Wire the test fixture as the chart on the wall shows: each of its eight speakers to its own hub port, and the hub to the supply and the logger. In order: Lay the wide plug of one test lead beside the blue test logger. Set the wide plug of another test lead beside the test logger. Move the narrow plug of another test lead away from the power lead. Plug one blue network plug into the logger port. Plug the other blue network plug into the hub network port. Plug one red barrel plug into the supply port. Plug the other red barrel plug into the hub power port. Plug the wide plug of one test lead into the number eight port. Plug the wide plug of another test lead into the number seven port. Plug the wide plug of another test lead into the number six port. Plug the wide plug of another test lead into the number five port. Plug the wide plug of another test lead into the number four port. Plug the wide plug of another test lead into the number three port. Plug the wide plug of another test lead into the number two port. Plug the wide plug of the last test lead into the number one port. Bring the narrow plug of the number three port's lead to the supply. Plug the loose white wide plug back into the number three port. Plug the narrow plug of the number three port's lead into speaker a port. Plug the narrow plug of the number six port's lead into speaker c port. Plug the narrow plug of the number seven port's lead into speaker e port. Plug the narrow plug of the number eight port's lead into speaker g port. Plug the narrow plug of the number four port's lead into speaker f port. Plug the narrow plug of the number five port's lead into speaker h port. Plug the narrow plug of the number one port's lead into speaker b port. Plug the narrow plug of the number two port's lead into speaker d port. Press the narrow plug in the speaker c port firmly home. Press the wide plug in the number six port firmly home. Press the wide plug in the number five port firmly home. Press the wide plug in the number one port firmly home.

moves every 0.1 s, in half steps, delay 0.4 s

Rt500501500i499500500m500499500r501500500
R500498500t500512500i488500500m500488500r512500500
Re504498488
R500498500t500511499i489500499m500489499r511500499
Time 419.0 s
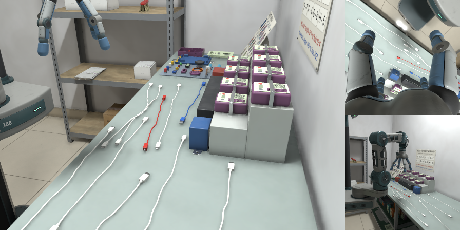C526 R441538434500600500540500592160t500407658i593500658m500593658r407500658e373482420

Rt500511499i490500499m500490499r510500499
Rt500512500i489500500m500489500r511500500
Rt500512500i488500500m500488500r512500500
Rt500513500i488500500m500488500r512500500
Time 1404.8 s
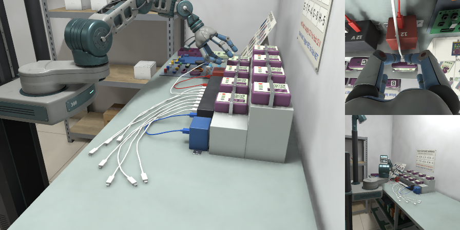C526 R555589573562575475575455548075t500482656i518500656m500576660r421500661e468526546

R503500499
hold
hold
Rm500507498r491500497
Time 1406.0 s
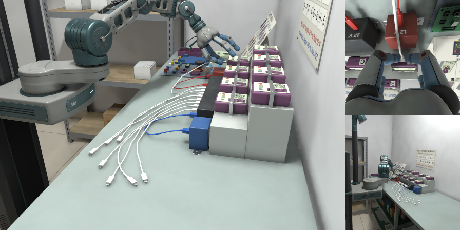C526 R556589573561575475575455548082t500482656i518500656m500583658r413500658e469526547

hold
hold
R508500493
hold
hold
R508500493
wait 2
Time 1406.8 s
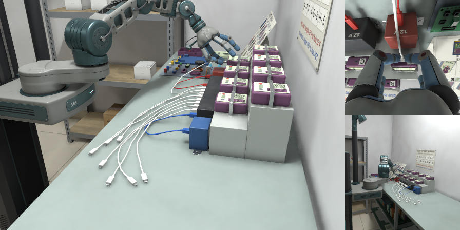C526 R556589573561575475575455548082t500482656i518500656m500583658r413500658e469526547

hold
R505500494
R502500496
R501500498498500499500
R499500497
R499502497
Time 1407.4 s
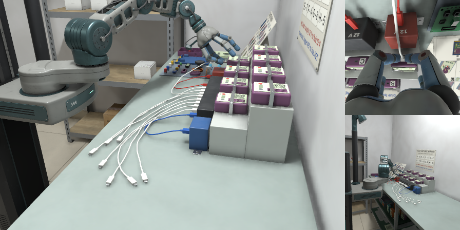C526 R556588573561575475575455548082t500482656i518500656m500583658r413500658e469526546

R499500497
hold
hold
hold
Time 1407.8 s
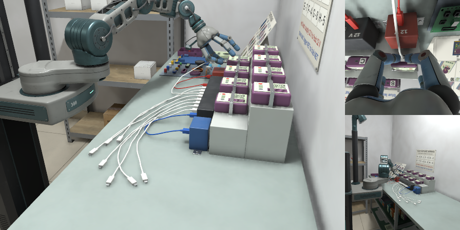C526 R556588573562575475575455549082t500482656i518500656m500583658r413500658e469526547

hold
R502500501
hold
R501500503
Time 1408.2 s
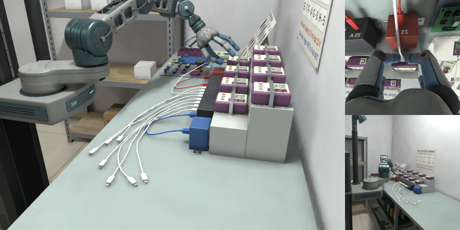C526 R556588573562575474575455549082t500482656i518500656m500583658r413500658e469526547

hold
hold
hold
R501500503
hold
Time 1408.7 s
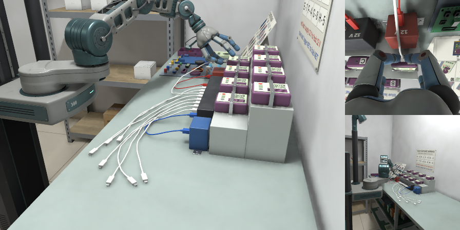C526 R556589573562575474575455549082t500482656i518500656m500583658r413500658e469526547

hold
hold
R502500496
R505500496497500501500
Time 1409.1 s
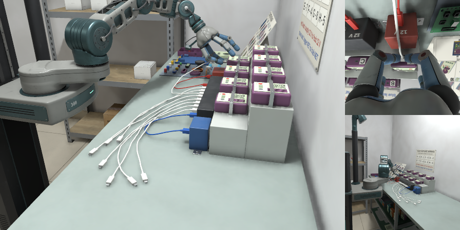C526 R556589573562575474575455549082t500482656i518500656m500583658r413500658e469526548

R507498495491500504500
R509500496486500506500
R506500496489502503500
hold
hold
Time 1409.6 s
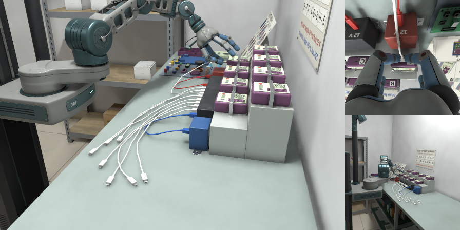C526 R556588573561575473575456550082t500482656i518500656m500583658r413500658e469526549

R505502494498500499500
hold
R505500494
hold
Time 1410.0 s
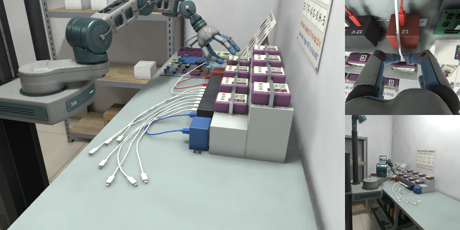C526 R556588573559575469576461552082t500482656i518500656m500583658r413500658e469528553

R505500494504500497500
R505500491514502494500
R505500489521502490500
R505500489522500491500
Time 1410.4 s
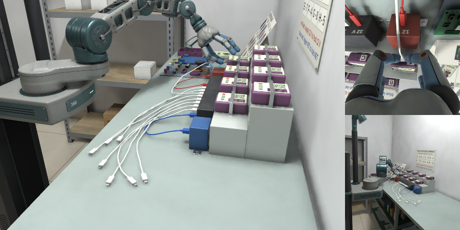C526 R556588573559574469576462552082t500482656i518500656m500583658r413500658e469528554

R505502491517500493500
Re498502472
hold
hold
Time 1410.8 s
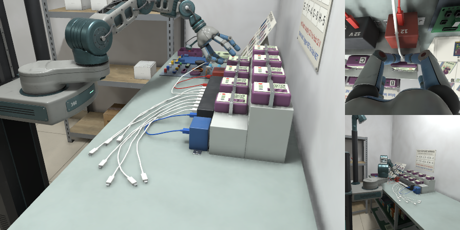C526 R556588573562575475575455548082t500482656i518500656m500583658r413500658e469526547

hold
R508500493497502501500
R511500492492502503500
R511500492489502503500
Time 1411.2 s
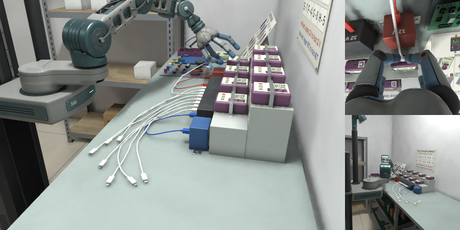C526 R556588573564574480573449545082t500482656i518500656m500583658r413500658e468525541

R511502492489502503500
R511500492
hold
R510500489498500499500
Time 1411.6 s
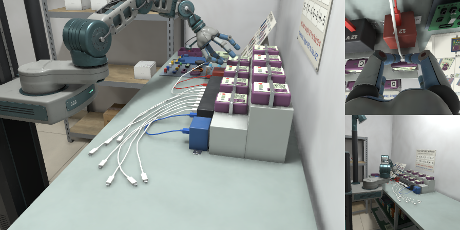C526 R556588573562575478574452547082t500482656i518500656m500583658r413500658e469526544

hold
hold
hold
R512502490
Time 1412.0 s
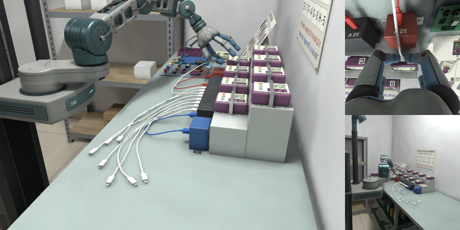C526 R556588573561575475575455548082t500482656i518500656m500583658r413500658e469526546

R513502488
hold
R513500488
hold
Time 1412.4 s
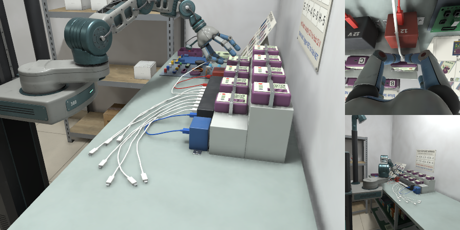C526 R557588573561575475575455549082t500482656i518500656m500583658r413500658e469526547

hold
hold
hold
R514502487
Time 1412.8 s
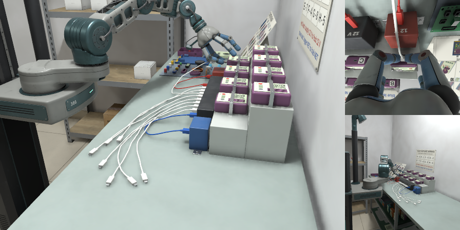C526 R557588573561575475575456549082t500482656i518500656m500583658r413500658e469526546

R514502485
hold
R514502485
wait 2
R514502485
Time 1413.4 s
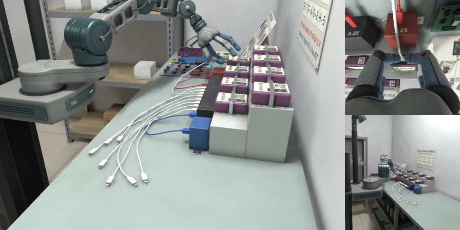C526 R557588573561575475575456549082t500482656i519500656m500583658r413500658e469526546

hold
R517504484
hold
hold
R505500489
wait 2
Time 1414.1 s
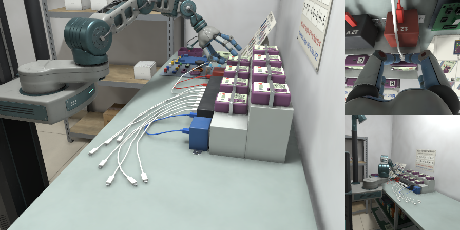C526 R559589572561575475575455549081t500483656i519500656m500583658r413500658e470526546

hold
R505502491
R503500495
R502500496
R500500500
hold
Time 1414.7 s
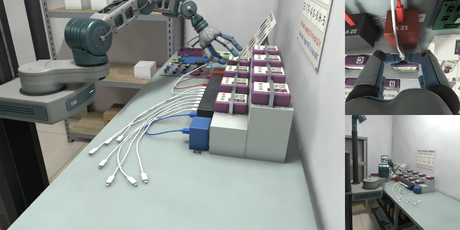C526 R558588572561575475575455549081t500483656i519500656m500583658r413500658e470526546

hold
R499500497
R498500499
hold
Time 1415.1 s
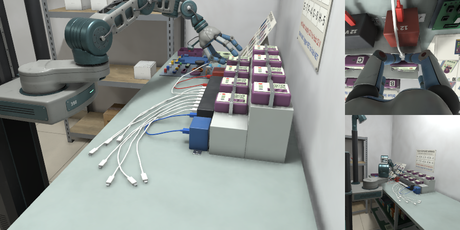C526 R558588572561575475575455549081t500483656i519500656m500583658r413500658e470526547

R497500501
hold
hold
hold
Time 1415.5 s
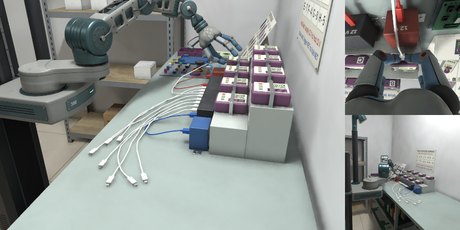C526 R558588572561575475575455549081t500483656i519500656m500583658r413500658e470526547

hold
R500500500
R502498496
R505500496
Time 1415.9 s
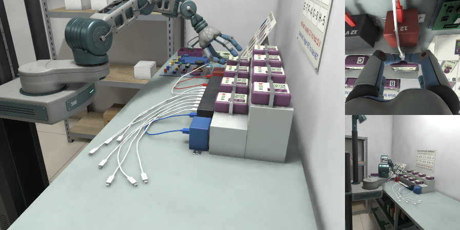C526 R558589572561575474575455549081t500483656i519500656m500583658r413500658e470526547

R506500496
hold
R503500499
hold
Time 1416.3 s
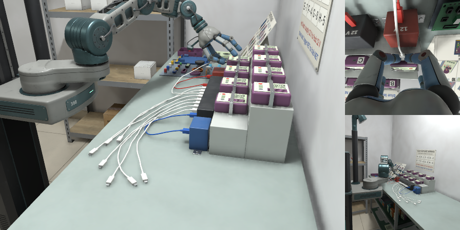C526 R558588572561575475575455549081t500483656i519500656m500583658r413500658e470526547

hold
Rt500489500i508500500
Rt500486499i508500499
Rt500487499
Rt500494500i506500500
Rt500502502i502500502
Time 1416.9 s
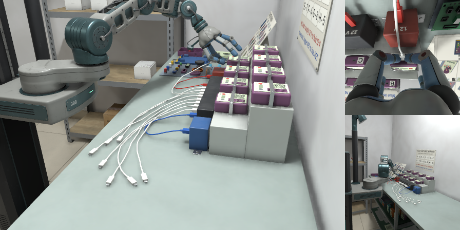C526 R558588572561575475575455549081t500482656i519500656m500583658r413500658e470526547

Rt500505502i500500502
hold
hold
Ri499500500
